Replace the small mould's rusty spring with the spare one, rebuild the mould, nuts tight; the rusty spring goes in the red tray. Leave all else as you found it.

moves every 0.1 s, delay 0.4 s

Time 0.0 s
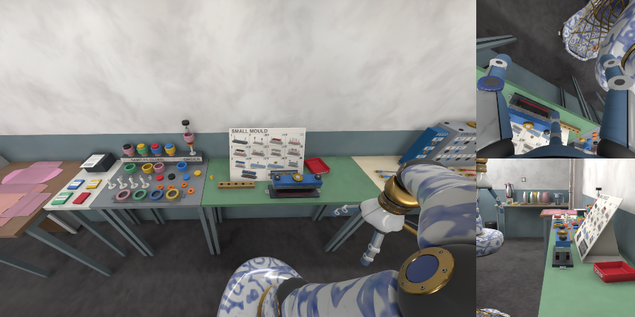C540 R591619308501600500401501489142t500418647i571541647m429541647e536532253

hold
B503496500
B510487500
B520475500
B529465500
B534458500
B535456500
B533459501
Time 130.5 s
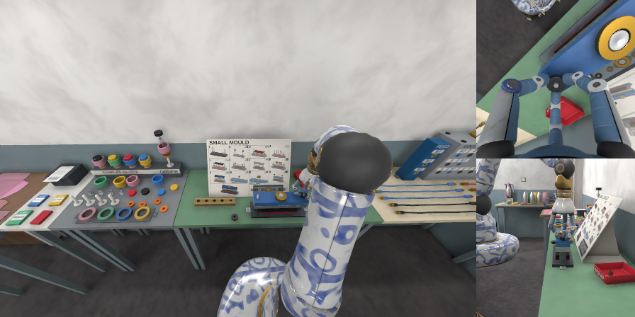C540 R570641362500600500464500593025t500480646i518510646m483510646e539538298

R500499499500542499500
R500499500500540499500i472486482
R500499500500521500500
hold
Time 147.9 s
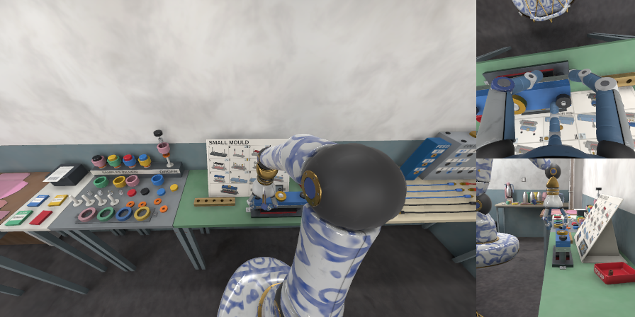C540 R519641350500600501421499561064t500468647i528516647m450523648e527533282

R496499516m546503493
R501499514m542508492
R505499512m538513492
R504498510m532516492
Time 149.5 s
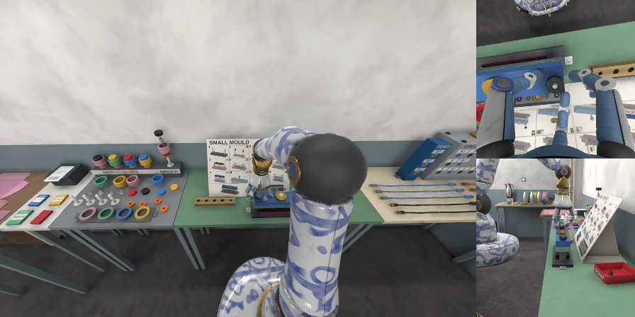C540 R518641362500600500420500561045t500468647i528516647m488524642e526535293

hold
Rt500505500i495498500m503497500e496500500
R500500501500501500500
Rt500505500i496497500m504498500
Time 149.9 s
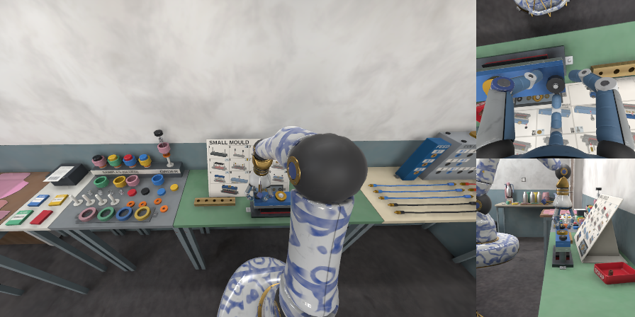C540 R518641362500600500420500561049t500468647i528516647m473517646e526535293

R500500500500501500500t500505500i496497500m504498500
Rt500505500i496497500m504498500
R500499500500501500500t500505500i495497500m504498500
Rt500505500i495497500m504498500
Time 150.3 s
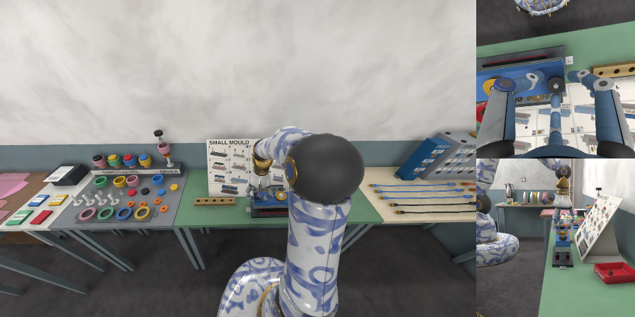C540 R518642362500600500421500561042t500472647i525515647m474515646e525536293

R500500500500501500500t500499500i495497500m504498500
Rt500499499i500500499m504498500
R500500500500501500500t500506498i494497497m505497498
Rt500515494i483490491m515491492
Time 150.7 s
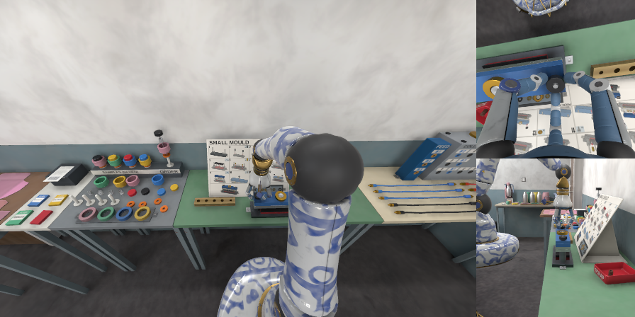C540 R518642362500600500422500562031t500477647i520512647m479512646e525536293

R500500500500501500500t500518493i478488488m519489489
R500500500500502500500m519489489
R500499500500503500500
R500499500500509500500
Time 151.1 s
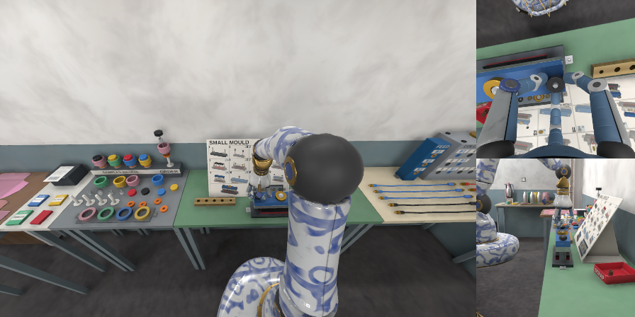C540 R518641362500600500422500563029t500477646i519511647m481511647e525536293

R500500500500519500500
R500500500500535500500
R500499500500545500500t500517492i479487487m520489488
R500499500500531500500t500519490i476486485m523488486
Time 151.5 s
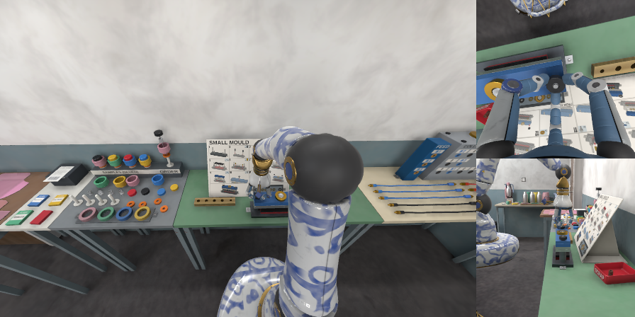C540 R518642362500600500424500565025t500480646i518511646m482510646e524536293

R500499500500512500500t500521489i474484483m525486484
Rt500520490i475485485m524487486
Rt500515493i480488489m519490490
hold
